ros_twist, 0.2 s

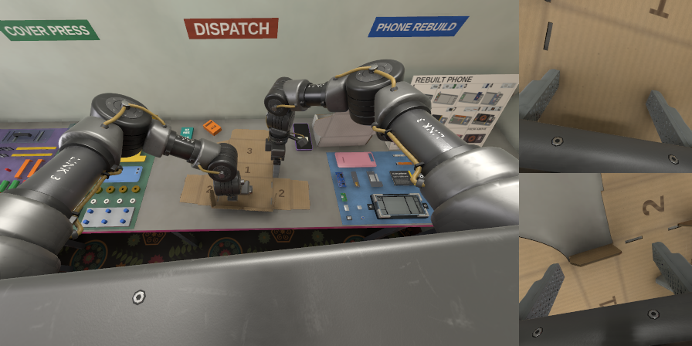R 526 -112 72, -20 3 -98, -97 16 21, 100. L 453 51 17, 32 -4 -95, -12 -99 0, 98. Base. Head -6 60. Camera 113 -6 732, 50 -5 -87, -10 -100 0

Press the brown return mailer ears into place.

right_twist: {linear: {x: -0.012, y: 0.003, z: -0.080}, angular: {x: 0.00, y: 0.00, z: 0.00}}
right_gripper: {position: 0.100}
left_twist: {linear: {x: 0.000, y: 0.000, z: 0.000}, angular: {x: 0.00, y: 0.00, z: 0.00}}
left_gripper: {position: 0.098}
cmd_vel: {linear: {x: 0.000, y: 0.000}, angular: {z: 0.00}}
head: {pan: 0.00, tilt: 0.00}
